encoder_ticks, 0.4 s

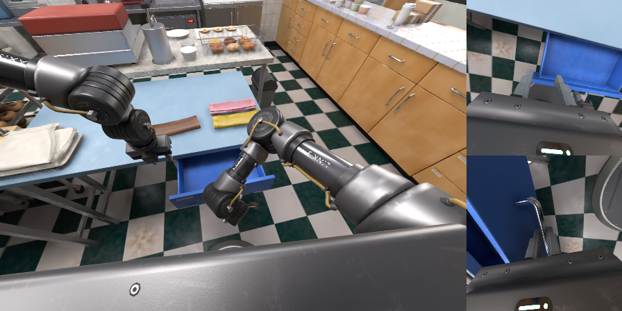R joints 76 -15 -130 112 -78 -49 128, 363 -9 745, 45 7 -89, -88 -12 -45, 12. L joints 116 27 -121 131 -64 -6 15, 454 210 971, 20 2 -98, 11 -99 0, 44. Torso joints 737. Base. Head -6 54. Camera 124 -6 1423, 58 -6 -81, -10 -100 0
2911,1876,568,3318,1160,1493,3507,12,3366,2359,669,3535,1316,1985,2215,44,737,0,0,2048,1983,2666

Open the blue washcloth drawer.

2910,1873,568,3340,1164,1518,3521,1,3369,2358,671,3538,1315,1987,2220,44,736,0,0,2048,1983,2666
